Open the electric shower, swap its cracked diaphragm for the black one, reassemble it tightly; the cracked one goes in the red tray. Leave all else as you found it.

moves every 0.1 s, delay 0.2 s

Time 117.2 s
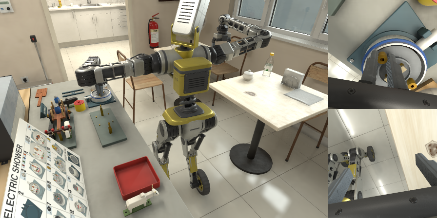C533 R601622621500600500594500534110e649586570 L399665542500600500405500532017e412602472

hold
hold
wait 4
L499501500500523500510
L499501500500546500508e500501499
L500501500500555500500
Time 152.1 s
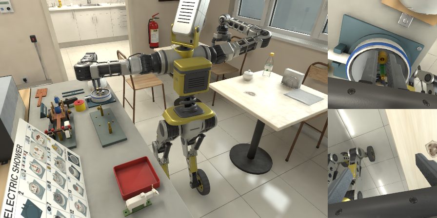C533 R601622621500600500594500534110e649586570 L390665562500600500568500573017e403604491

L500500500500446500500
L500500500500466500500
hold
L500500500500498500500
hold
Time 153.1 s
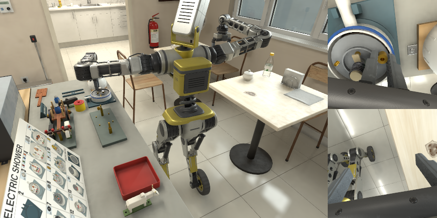C533 R601622621500600500594500534110e649586570 L390665562500600500515500599026e403604491

L500500500500558500500
L500500500500558500500
L500500500500558500500
L500500500500554500500
L500500500500534500500
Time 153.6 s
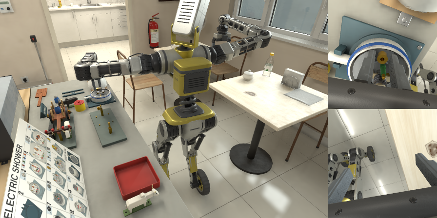C533 R601622621500600500594500534110e649586570 L390665562500600500594500534025e403604491

L500500500500508500475
L500500500500478500500
L500500500500455500500
L500500500500444500500
L500500500500442500500
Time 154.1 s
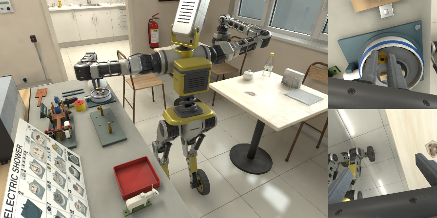C533 R601622621500600500594500534110e649586570 L390665562500600500598500517017e403604491

L500500500500442500500
L500500500500442500500
L500500500500442500500
L500500500500446500500
L500500500500466500500
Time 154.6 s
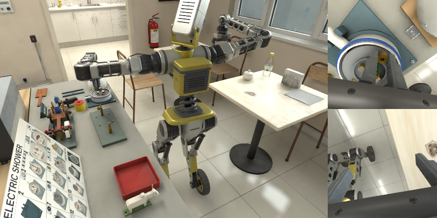C533 R601622621500600500594500534110e649586570 L390665562500600500532500595017e403604491

L500500500500491500510
L500500500500522500508
L500500500500546500500
L500500500500556500500
L500500500500557500500
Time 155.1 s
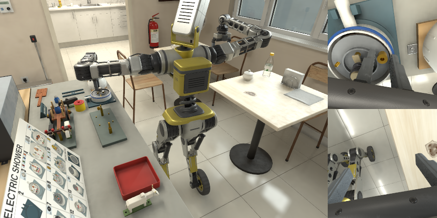C533 R601622621500600500594500534110e649586570 L390665562500600500515500599025e403604491

L500500500500558500500
L500500500500558500500
L500500500500558500500
L500500500500554500500
L500500500500534501500
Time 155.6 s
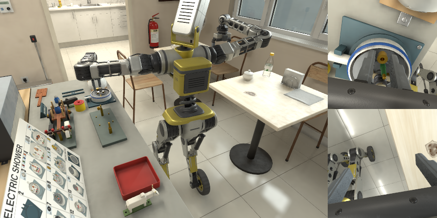C533 R601622621500600500594500534110e649586570 L390665562500600500594500534025e403604491

L500500500500509501475
L500500500500478500500
L500500500500454500500
L500500500500444500500
L500500500500442500500
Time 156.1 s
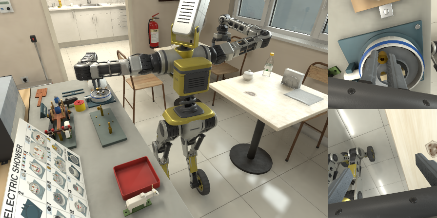C533 R601622621500600500594500534110e649586570 L390665562500600500598500518017e403604491

L500500500500442500500
L500500500500442500500
L500500500500442500500
L500500500500446500500
L500500500500466500500
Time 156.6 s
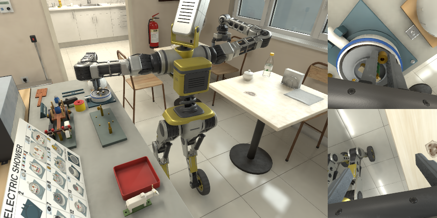C533 R601622621500600500594500534110e649586570 L390665562500600500532500595017e403604491

L500500500500491500510
L500500500500522500508
L500500500500546500500
L500500500500556500500
L500499500500557500500
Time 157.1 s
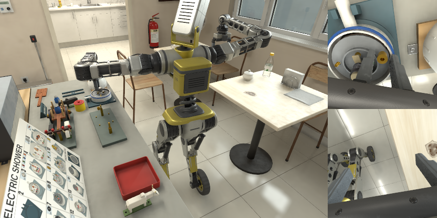C533 R601622621500600500594500534110e649586570 L390665562500600500515500599025e403604491

L500499500500558500500
L500500500500558500500
L500501500500558500500
L500500500500554500500
L500500500500534500500
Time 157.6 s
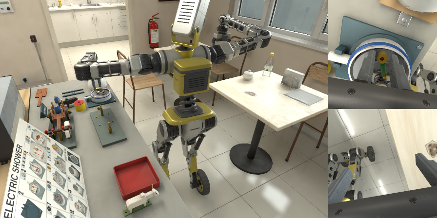C533 R601622621500600500594500534110e649586570 L390665562500600500594500534025e403604491

L500500500500513500500
L500500500500502500500
hold
L500500500500495500475
L500500500500476500500
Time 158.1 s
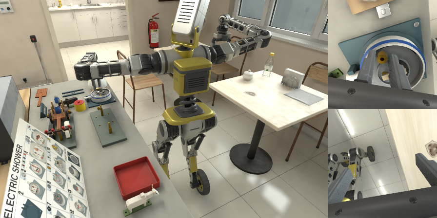C533 R601622621500600500594500534110e649586570 L390665562500600500600500493025e403604491

L500500500500455500500
L500500500500444500500
L500500500500442500500
L500500500500442500500
L500500500500442500500
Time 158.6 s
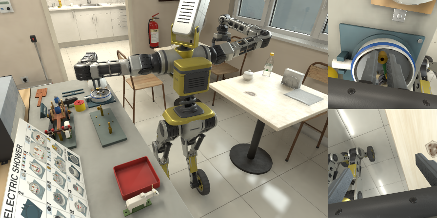C533 R601622621500600500594500534110e649586570 L390665562500600500588500548016e403604491

L500500500500442500500
L500500500500446500500
L500500500500466500500
L500500500500492500510
L500500500500522500509
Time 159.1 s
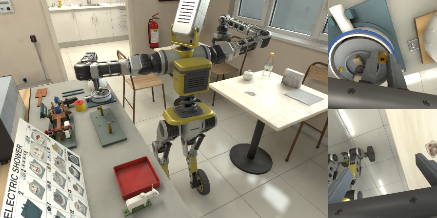C533 R601622621500600500594500534110e649586570 L390665562500600500495500600016e403604491

L500500500500545500500
L500500500500556500500
L500500500500558500500
L500500500500558500500
L500500500500558500500
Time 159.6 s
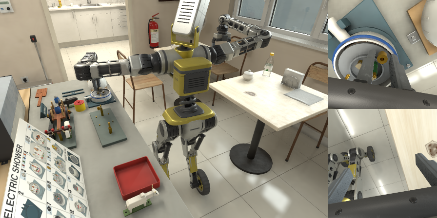C533 R601622621500600500594500534110e649586570 L390665562500600500554500584025e403604491

L500500500500558500500
L499500500500554500500
L499500500500534500500
L500500500500508500475
L501500500500478500500
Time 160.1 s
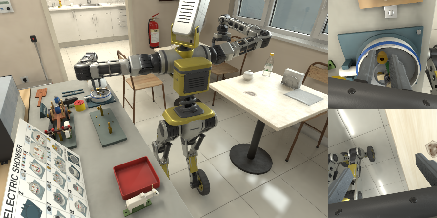C533 R601622621500600500594500534110e649586570 L389665562500600500600500498025e403604491

L500500500500455500500
L500500500500444500500
L500500500500442500500
L500500500500442500500
L500500500500442500500
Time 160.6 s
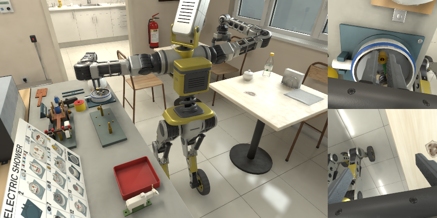C533 R601622621500600500594500534110e649586570 L389665562500600500582500557016e403603491

L500500500500442500500
L500500500500446500500
L500500500500466500500
L500500500500491500510
L500500500500522500509
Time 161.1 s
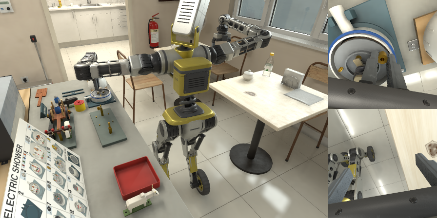C533 R601622621500600500594500534110e649586570 L389665562500600500496500600016e403604491

L500500500500546500500
L500500500500556500500
L500500500500557500500
L500500500500558500500
L500500500500558500500
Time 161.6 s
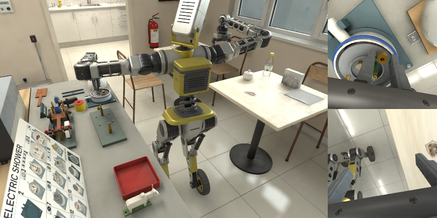C533 R601622621500600500594500534110e649586570 L390665562500600500554500584025e403603491

L500500500500558500500
L500500500500554500500
L500500500500534500500
L500500500500508500475
L500500500500478500500
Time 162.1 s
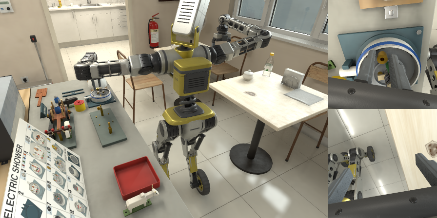C533 R601622621500600500594500534110e649586570 L390665562500600500600500498025e403603491

L500500500500455500500
L500500500499444500500
L500500500499442500500
L500500500500442500500
L500500500500442500500
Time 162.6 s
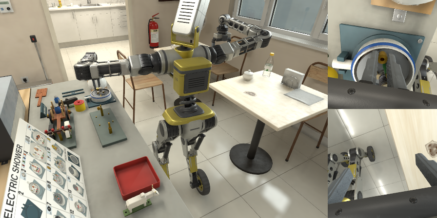C533 R601622621500600500594500534110e649586570 L389665562500600500582500557016e403604491

L500500500500442500500
L500500500500446500500
L500500500500466500500
hold
L500500500500498500500
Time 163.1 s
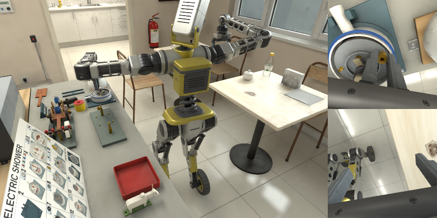C533 R601622621500600500594500534110e649586570 L389665562500600500502500600016e403604491

hold
hold
L500500500500524500510
L500501500500548500509
L500501500500557500500
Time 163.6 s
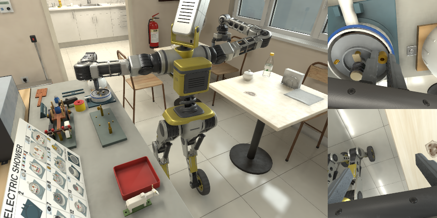C533 R601622621500600500594500534110e649586570 L389665562500600500495500600016e403604491

L500500500500558500500
L500500500500558500500
L500500500500558500500
L500500500500558500500
L500500500500554500500
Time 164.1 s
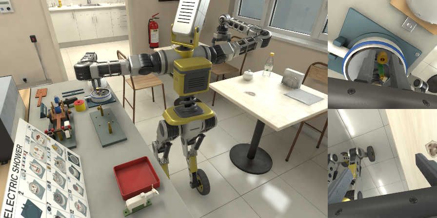C533 R601622621500600500594500534110e649586570 L389665561500600500578500562025e403604491

L500500500500534500500
L500500500500508500475
L500500500500478500500
L500500500500455500500
L500500500500444500500
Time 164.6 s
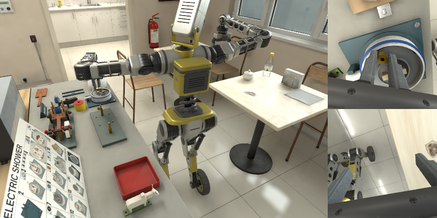C533 R601622621500600500594500534110e649586570 L389665562500600500600500500016e403604491

L500500500500442500500
L500500500500442500500
L500500500500442500500
L500500500500442500500
L500500500500446500500
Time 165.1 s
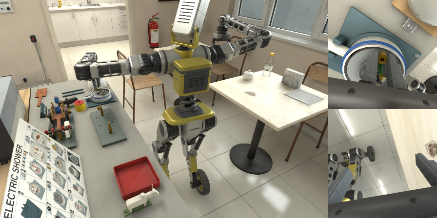C533 R601622621500600500594500534110e649586570 L389665562500600500551500586016e403604491

L500500500500466500500
L500500500500491500510
L500500500500522500509
L500500500500546500500
L500500500500556500500
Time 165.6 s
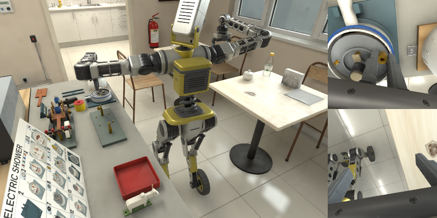C533 R601622621500600500594500534110e649586570 L389665562500600500493500600026e403604491

L500500500500557500500
L500500500500558500500
L500500500500558500500
L500500500500558500500
L500500500500554500500
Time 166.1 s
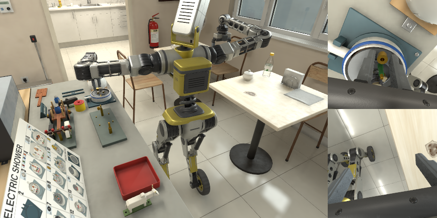C533 R601622621500600500594500534110e649586570 L389665562500600500585500553025e403604491

L500500500500534500500
L500500500500509500475
L500500500500478500500
L500500500500454500500
L500500500500444500500
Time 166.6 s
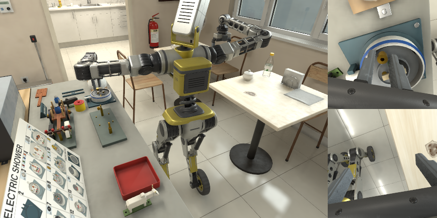C533 R601622621500600500594500534110e649586570 L389665562500600500600500495025e403604491

L500500500500442500500
L500500500500442500500
L500500500500442500500
L500499500500442500500
L500499500500446500500
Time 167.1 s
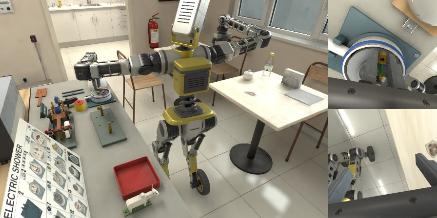C533 R601622621500600500594500534110e649586570 L390665562500600500551500586016e403603491

L500500500500466500500
L500500500500491500510
L500500500500522500509
L500500500500546500500
L500500500500556500500
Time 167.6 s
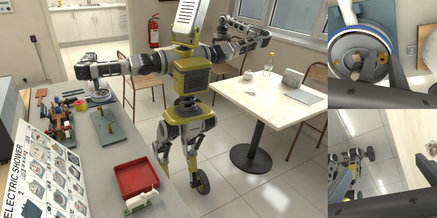C533 R601622621500600500594500534110e649586570 L389665562500600500497500600026e403603491

L500500500500557500500
L500500500500558500500
L500500500500558500500
L500500500500558500500
L500500500500554500500
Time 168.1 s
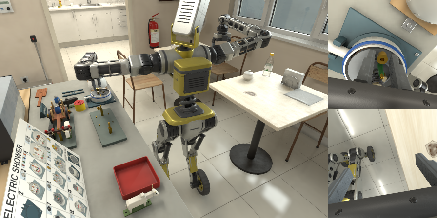C533 R601622621500600500594500534110e649586570 L389665562500600500585500553025e403603491

L500500500500534500500
hold
L500500500500502500500
hold
hold
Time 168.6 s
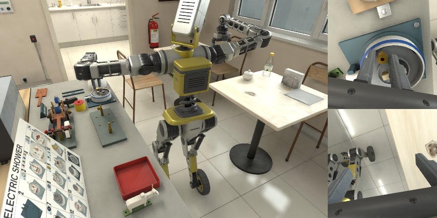C533 R601622621500600500594500534110e649586570 L389665562500600500600500494025e403603491

L500500500500476500475
L500500500500452500500
L500500500500443500500
L500500500500442500500
L500500500500442500500
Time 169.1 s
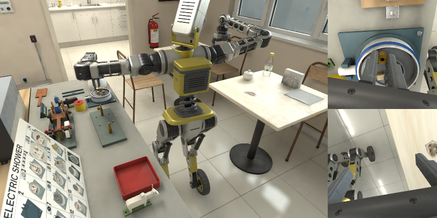C533 R601622621500600500594500534110e649586570 L389665562500600500593500538016e403603491

L500500500500442500500
L500499500500442500500
L500499500500446500500
L500500500500466500500
L500500500500491500510
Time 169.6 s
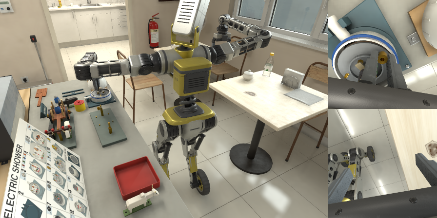C533 R601622621500600500594500534110e649586570 L390665562500600500511500599016e403603491

L500500500500522500509
L500500500500546500500
L500500500500556500500
L500499500500557500500
L500500500500558500500
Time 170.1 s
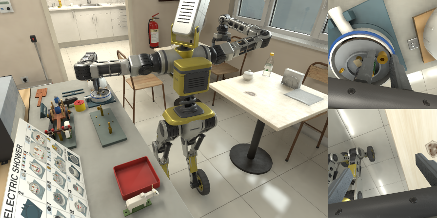C533 R601622621500600500594500534110e649586570 L390665562500600500536500593025e403603491

L500500500500558500500
L500500500500558500500
L500500500500554500500
L500500500500534500500
L500500500500508501475
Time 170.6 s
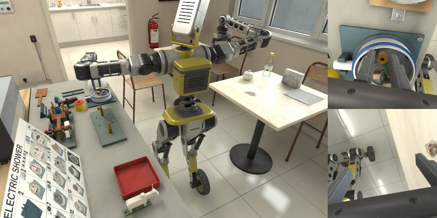C533 R601622621500600500594500534110e649586570 L389665562500600500597500524025e403603491

L500500500500478501500
L500500500500455500500
L500500500500444500500
L500500500500442500500
L500500500500442500500
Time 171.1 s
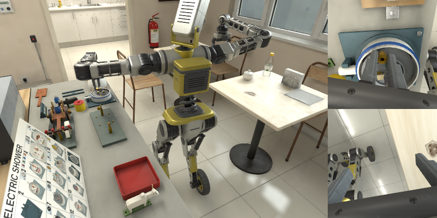C533 R601622621500600500594500534110e649586570 L389665562500600500593500538017e403603491

L500500500500442500500
L500500500500442500500
L500500500500446500500
L500500500500466500500
L500500500500491500510
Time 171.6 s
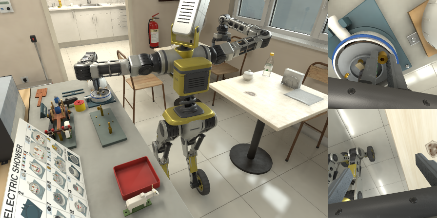C533 R601622621500600500594500534110e649586570 L389665562500600500511500599017e403603491

L500500500500522500508
L500500500500546500500
L500500500500556500500
L500500500500557500500
L500500500500558500500
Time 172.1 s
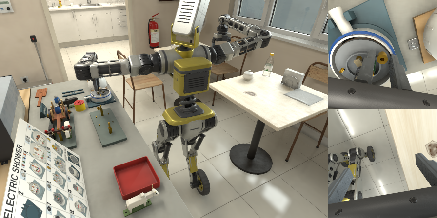C533 R601622621500600500594500534110e649586570 L389665562500600500535500594025e403603491

L500500500500558500500
L500500500500558500500
L500500500500554500500
L500500500500534500500
L500500500500508500475
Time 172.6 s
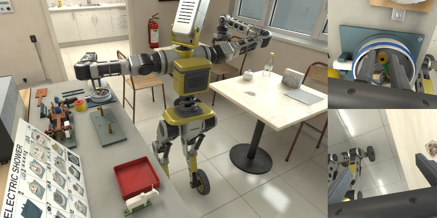C533 R601622621500600500594500534110e649586570 L390665562500600500599500514025e403603491

L500500500500478500500
L500500500500455500500
L500499500500444500500
L500499500500442500500
L500499500500442500500
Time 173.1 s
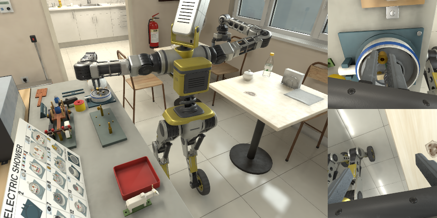C533 R601622621500600500594500534110e649586570 L390665562500600500593500538017e403603491

L500499500500442500500
L500499500500442500500
L500499500500446500500
L500499500500466500500
hold
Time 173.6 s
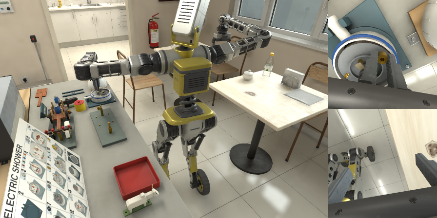C533 R601622621500600500594500534110e649586570 L389665562500600500511500599017e403603491

L500499500500498500500
hold
hold
hold
hold
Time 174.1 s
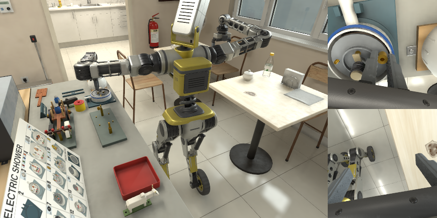C533 R601622621500600500594500534110e649586570 L389665562500600500491500600017e403603491

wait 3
L500499500500524500510
L501499500500548500508
L501499500500557500500
L500500500500558500500
L500500500500558500500
L500500499499558500500
